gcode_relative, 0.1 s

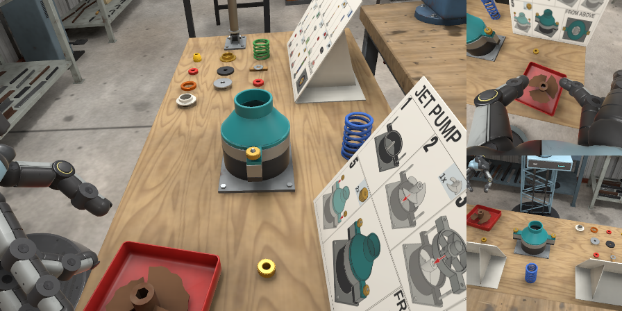R 596 -402 208, 72 1 -69, 0 -100 0, 59, tips 0 -42 176, 30 125 157, 0 40 178, -30 122 159. Base. Camera 775 -712 536, 2 78 -62, 99 -10 -9

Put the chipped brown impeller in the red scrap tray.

M2
